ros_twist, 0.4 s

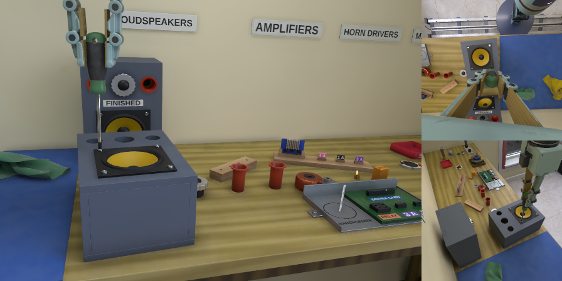R 489 -321 312, 0 0 -100, 17 99 0, 31. Camera -162 -335 369, 91 -27 -31, -27 -96 5

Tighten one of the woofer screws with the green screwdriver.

twist: {linear: {x: 0.000, y: 0.000, z: 0.000}, angular: {x: 0.01, y: 0.01, z: -1.23}}
gripper: {position: 0.026}
